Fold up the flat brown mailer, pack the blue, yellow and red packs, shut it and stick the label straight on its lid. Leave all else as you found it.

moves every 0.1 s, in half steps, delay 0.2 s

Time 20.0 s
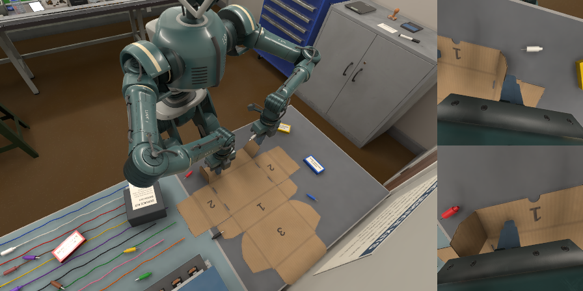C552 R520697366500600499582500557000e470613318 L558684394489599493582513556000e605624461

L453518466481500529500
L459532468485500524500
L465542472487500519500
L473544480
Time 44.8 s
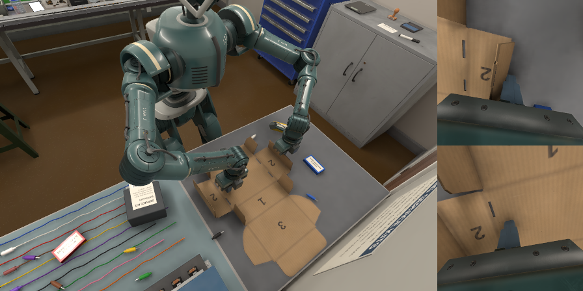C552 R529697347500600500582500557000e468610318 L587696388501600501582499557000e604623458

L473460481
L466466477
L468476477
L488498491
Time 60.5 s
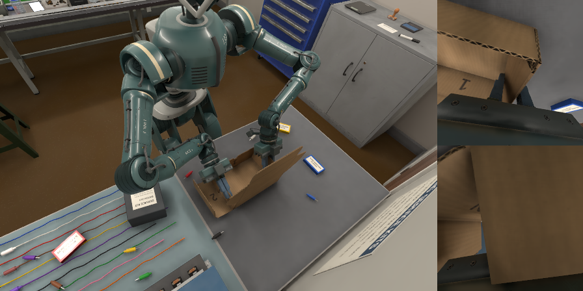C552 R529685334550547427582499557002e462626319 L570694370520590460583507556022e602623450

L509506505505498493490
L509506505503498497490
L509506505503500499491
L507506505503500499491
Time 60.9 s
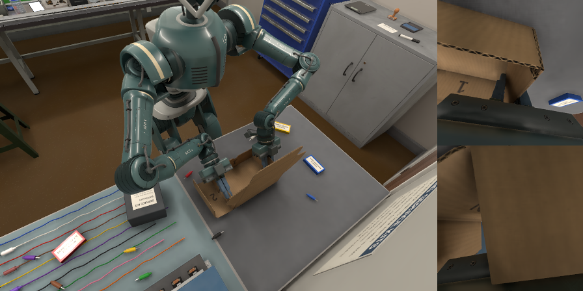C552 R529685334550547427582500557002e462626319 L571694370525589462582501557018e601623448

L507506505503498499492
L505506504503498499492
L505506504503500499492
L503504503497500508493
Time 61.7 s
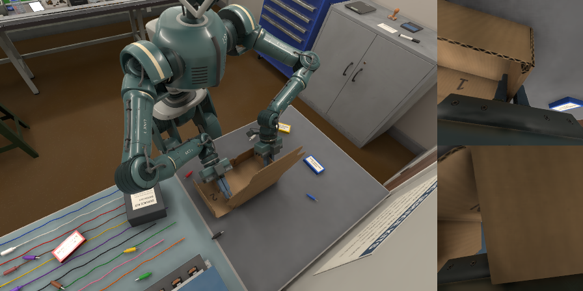C552 R529685334550547427582500557002e462626319 L571694371518589458582510556014e603624453

L501506503510500484493e491492471
L502506501508500484494
L502506501505500493495
L500506500500500500495
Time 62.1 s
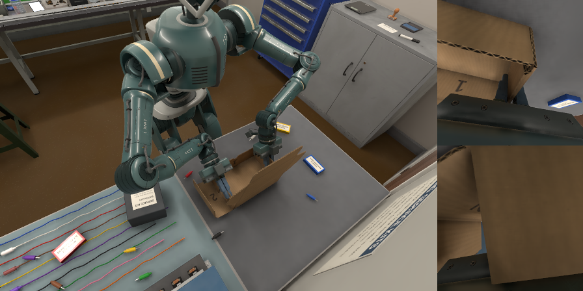C552 R529685334550547427582500557002e462626319 L571694371526589462582500557010e601622448

L500506500500498500495
hold
hold
hold
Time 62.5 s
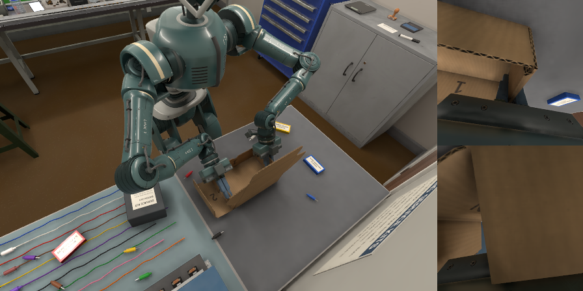C552 R529685334550547427582500557002e462626319 L572694371526589462582500557009e601622448

hold
hold
L498506499493500495505
L498506499486500491500
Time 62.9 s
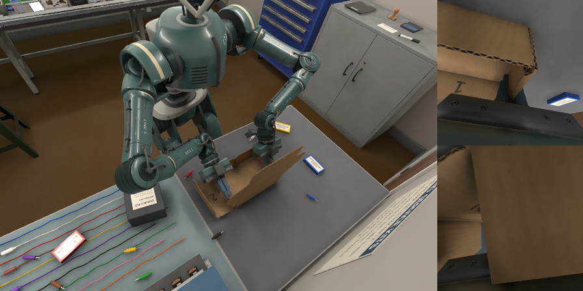C552 R529685334550547427582500557002e462626319 L572694371526589462582500557008e601622448

L498510499483500487500
L497514501490500492505
L497518501
L497522501498498499500
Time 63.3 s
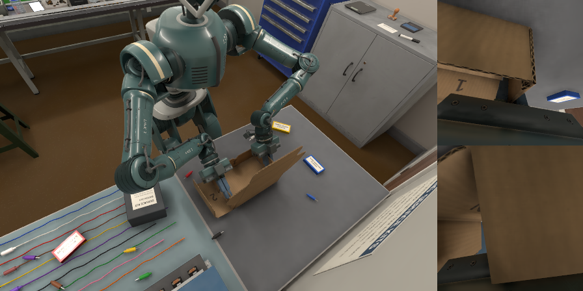C552 R529685334550547427582500557002e462626319 L572694371531584455583500556009e601624449

L497526501
L497530501
L497532501504500501500
L497534501
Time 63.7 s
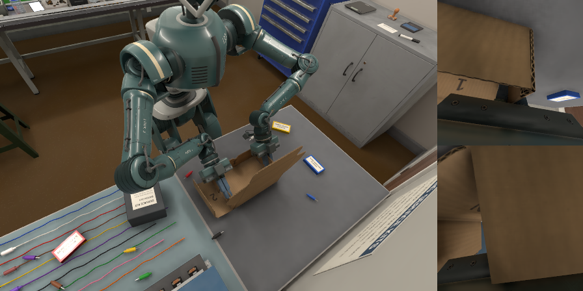C552 R529685334550547427582500557002e462626319 L572694371532582453582500557009e601625450

L497536501
L497536501
L497536501
hold
L497536501
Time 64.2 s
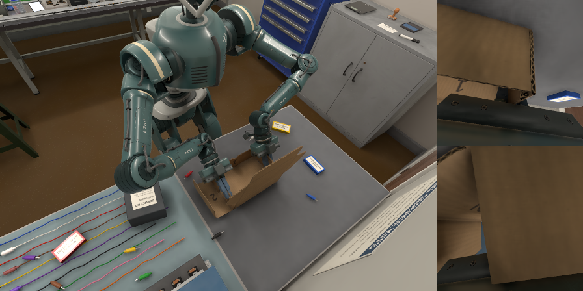C552 R529685334550547427582500557002e462626319 L572695371532582453583500557009e601626450

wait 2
L497538501
L497540501e494514493
L497544501
hold
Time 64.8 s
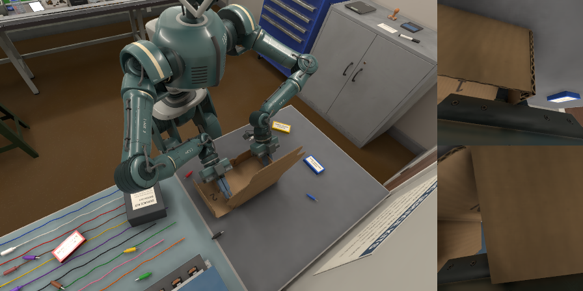C552 R529685334550547427582500557002e462626319 L572695371532583453582500557009e601625450

L500546500
L500546500
hold
hold
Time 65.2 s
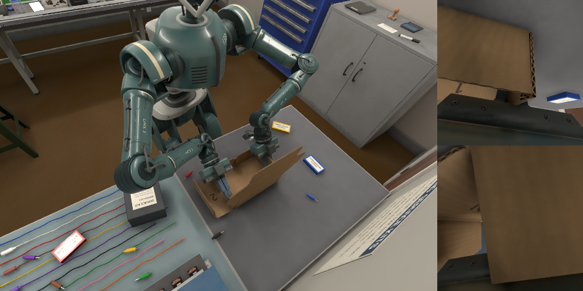C552 R529685334550547427582500557002e462626319 L572696371531584455583500557010e601625449

hold
R501510498506500507540 L500522500
R501506496512500509540 L500504500
R501494498514500509540 L500500500
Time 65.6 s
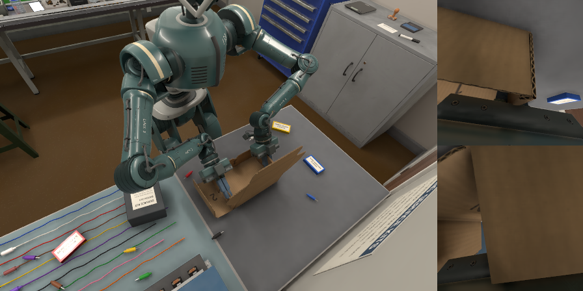C552 R529685334550549428582500557004e462626319 L572696371531584455583500557009e601625449

R498474499514500509540
R491448501524498515540
R484430498537498520540
R471438498549494518540e399422497 L500502500
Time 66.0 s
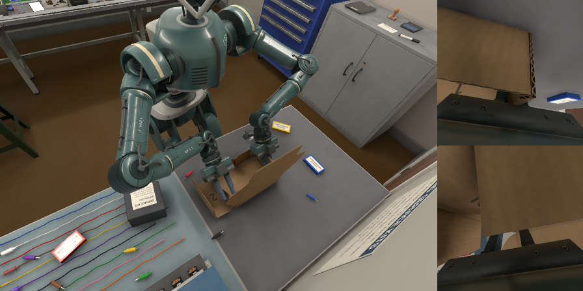C552 R528680334545562436582499557040e456619317 L571695371531583454583500556009e601625450

R459458496557490513533
R452474493563488508500
R450482492564488506500
R450484492563488504500
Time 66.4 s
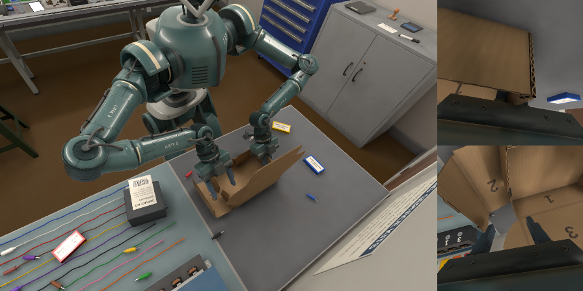C552 R520669333541586469579484560076e430606320 L571695371531583454583500556009e601625450

R452488493563486502500
R455504496561486497500
R463526497557486489500
R478558502546490479500
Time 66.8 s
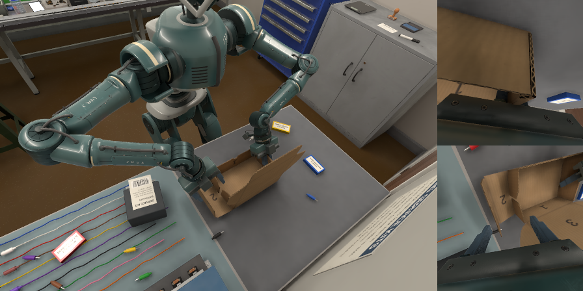C552 R510667331542589514573457553082e413606328 L571695371531583454583500556009e601625450

R497580508531496473500
R508578512518500479500
R516562514509500486500
R517544513505498491500
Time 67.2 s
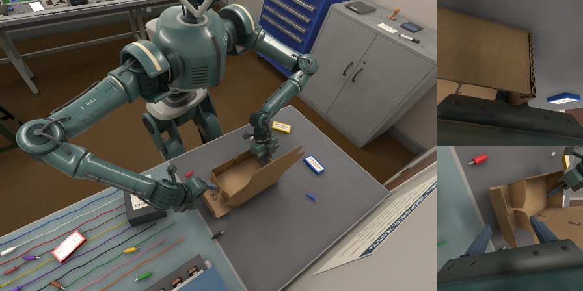C552 R508681332555574538562433542082e412610329 L571695371531583455583500556009e601625450

R515530512504498495500
R517516513
R518504515
R515486512
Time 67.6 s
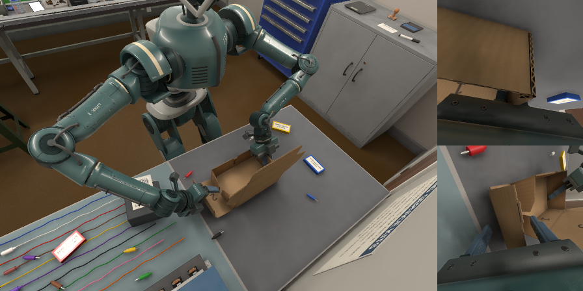C552 R512688334558571540558429540082e416612326 L571695371531583455583500556009e601625450

R512472509
R517464511
R524460515
R533462521e512488492
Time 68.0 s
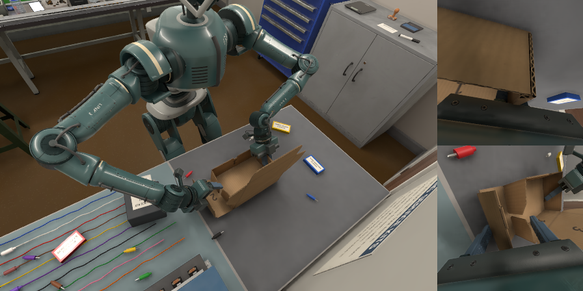C552 R515684336558571540558430540082e417611326 L571695371531583454583500556009e601625450

R535468526e519488488
R537474526e524492487
R537482526501500498500e528496487
R536488524e528494487
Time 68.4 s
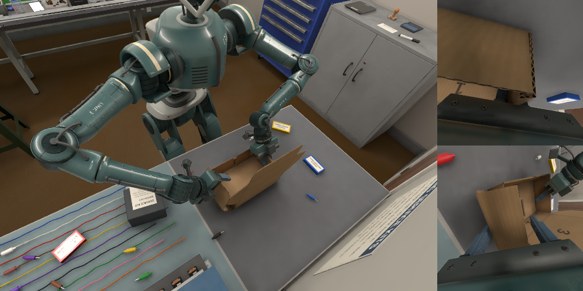C552 R522676341558571540559430540082e421609324 L571695371531583455582500557009e601625450

R531494520498502499486
R519506505488512498500
R507512492475520497477
R502512488470520500500
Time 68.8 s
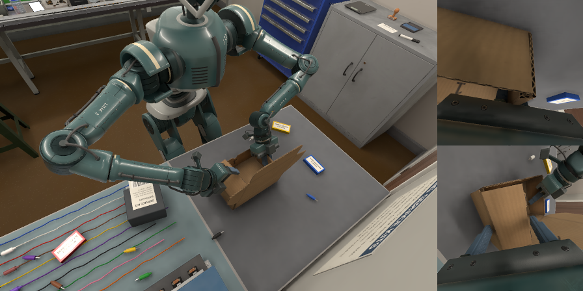C552 R528675345559572535560431541072e426608322 L571695371531584455582500557009e601625450

R506512489469518503491
R510514491460516515500
R511518493453512530495
R510520491448510536500
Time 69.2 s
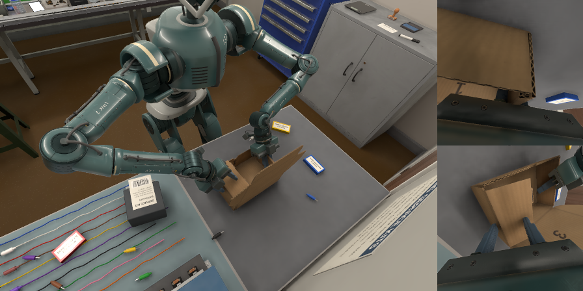C552 R528677343560579512567442547054e426606321 L572696371532584456582499558009e601625450

R510522491448508538494
R506534489455504537500
R505548491467500531496
R500556494484500522500
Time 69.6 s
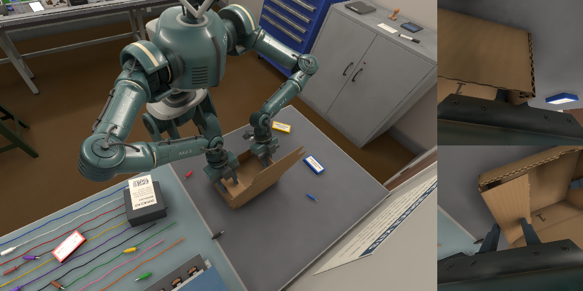C552 R530682341532591473582488556044e455604316 L572696372532584456582499558009e601625449

R499558497495500509493
R495546496e512520502
R496534499502500501484e504510500
R493520495503500499500e488508498
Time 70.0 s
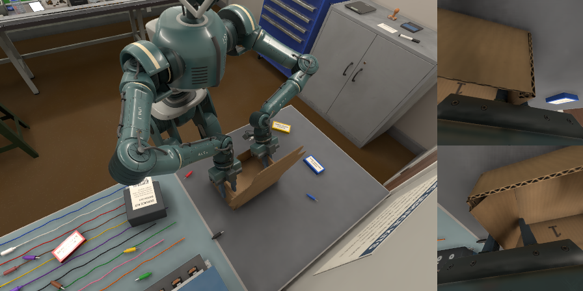C552 R529691340524591466582499557036e464608317 L572696371532584456582499558009e601625449

R489516494503500497490
R488514493507500494490
R486512491510502491490
R486506491509502488490
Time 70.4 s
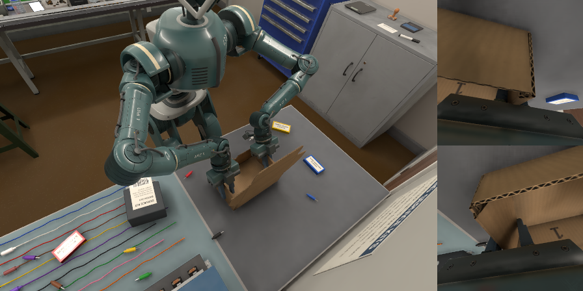C552 R529692340528591469582495557028e460608317 L572696372532584456582500558009e601626449

R488504491505502491490
R490502492500502494490
R492504493497502497490
R492506493491502507490
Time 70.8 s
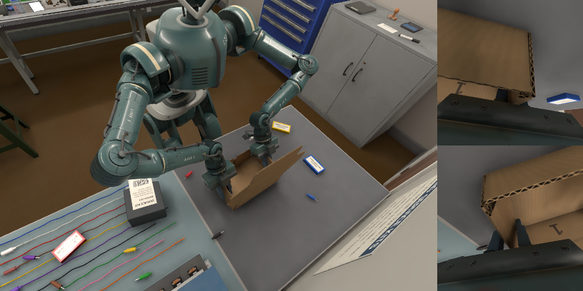C552 R527692339535589472581486557022e453609316 L571695371531584455582500557009e601626449

R492508493482502519490
R494508493482500519490
R494506493490500511491
R496506494496500505492
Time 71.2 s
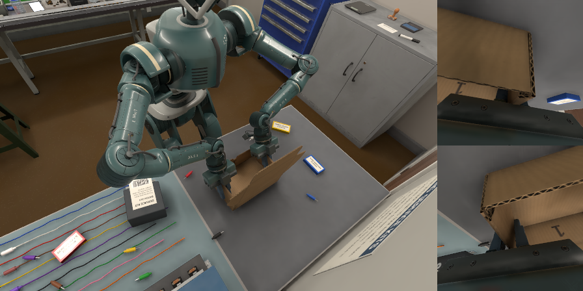C552 R527692339528589464582497557017e459609317 L571696371531584455582500557009e601626449

R496506494499500504492
R495506496499500504492
hold
R497504497499502502493
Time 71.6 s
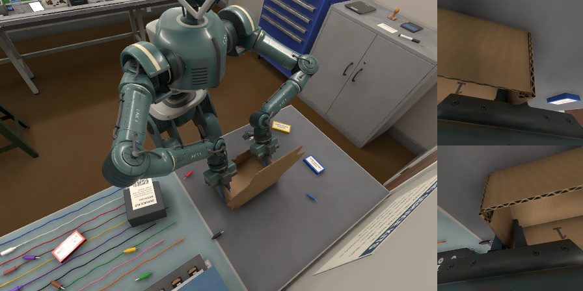C552 R526692338527589463582499557013e460609317 L571696371531584455582500557009e601626449

R499506497499502502494
R499504497499500502494
R501504498503500497495
R502502501514500486495e464500500
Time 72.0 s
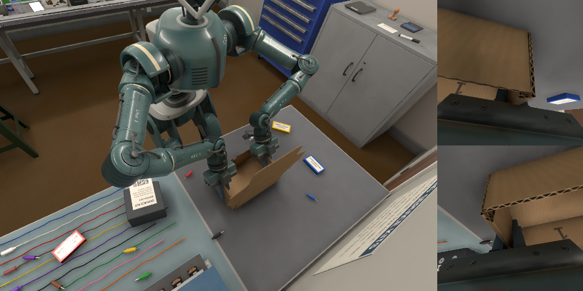C552 R526692338527589463582499557010e459610317 L571695371531584455582500557009e601626449

R502500501517500483500
R502500501513500488495
R501502498505500498494
R501504498494500511494
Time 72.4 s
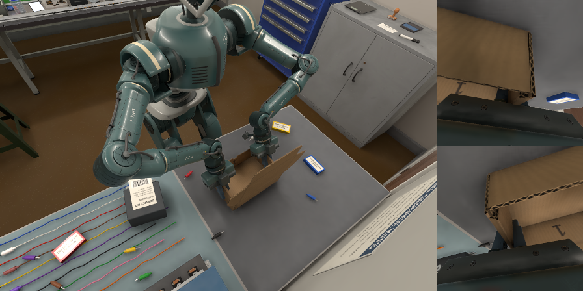C552 R526692338533589468582490557012e455609316 L571695371532584456582499557009e601625449

R499504497489500513494
R501504498495500507495
hold
hold
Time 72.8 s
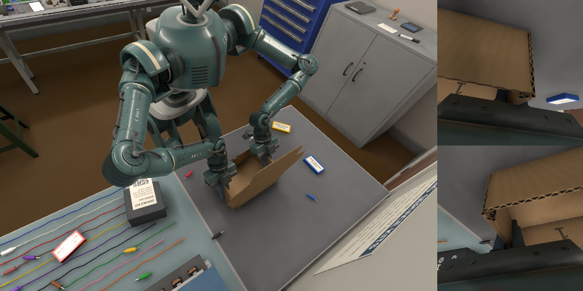C552 R526692338526589463582500557009e460609317 L571696371532584456582500557009e601625449

hold
hold
hold
R501504498491502495505
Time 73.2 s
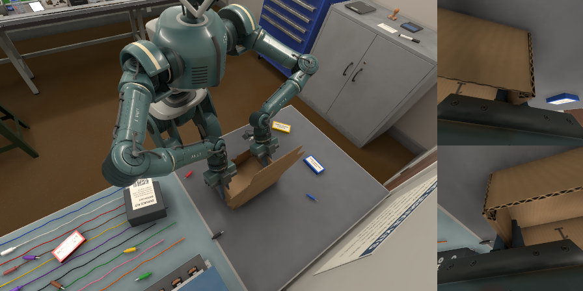C552 R526692338527589463582500557008e460609317 L571696371531584456582500557009e601625449

R501504498484502490500
R500510500483502489500
R500514500488502493505
R499518502
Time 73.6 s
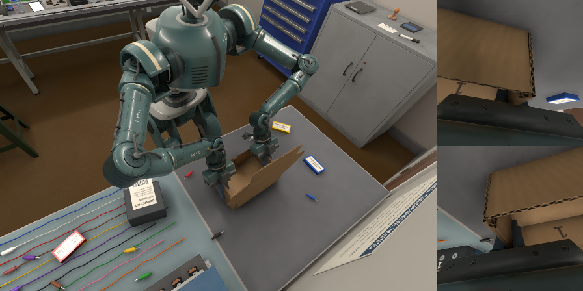C552 R526692338531584456582500557009e461611317 L571696371531584456582500557009e601625449

R499522502
R497524501
R497528501
R497530501
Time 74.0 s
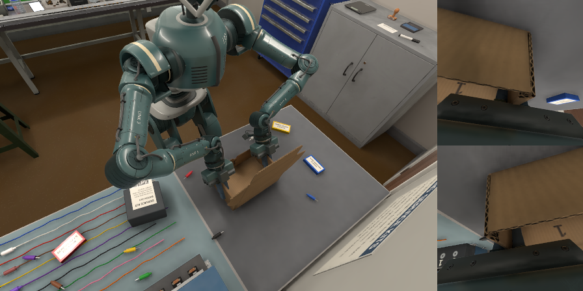C552 R526693338533582454582499557009e461612317 L571696371531584456582500557009e601625449

R499530502
R497532501e501530503
R497534501e499532502
Re505528504
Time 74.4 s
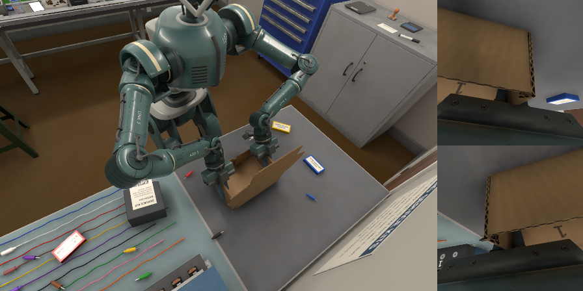C552 R526693338533583454582499557009e460614317 L571696371531584456582500557009e601625449

R497534501
hold
hold
R499536502
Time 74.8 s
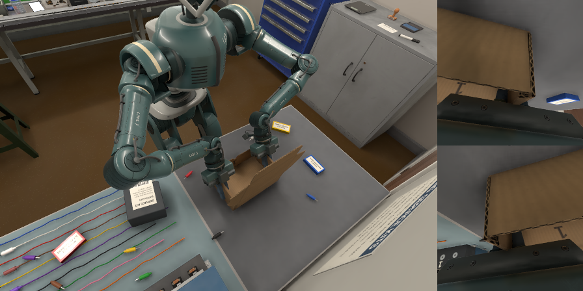C552 R526693338533583454582499557009e459615317 L571696371531584456582500557009e601625449

R499538502
R499538502
R500538500498500499505
R500538500
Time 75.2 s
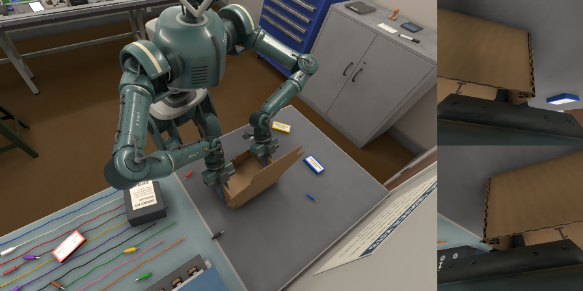C552 R526694338532584455582499557010e460615317 L571696371531584456582500557009e601625449

R498540499
hold
hold
hold
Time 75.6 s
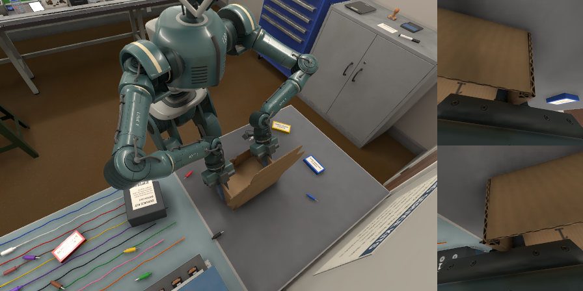C552 R526694338531584456582499557010e459615317 L571696371531584456582500557009e601625449

hold
R500516500494500498540 L501496496497502497540
R500496500496500499540 L501492496496502499540
R500482500498502499540 L502484501500500500540
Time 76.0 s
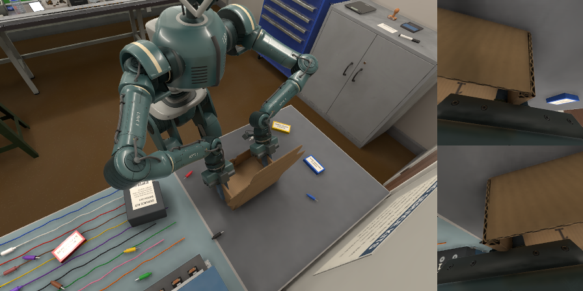C552 R526694338531584456582499557010e459615317 L571696371531584456582500557010e601625449

R498470499501502503540e498480499 L499472504507500505540
R492446504511500510540e490456498 L495446509516500510540
R485424507522500516535e471440498 L496424518524500517535e504470500
R468420505527502520500 L504422536528500521500e513438516
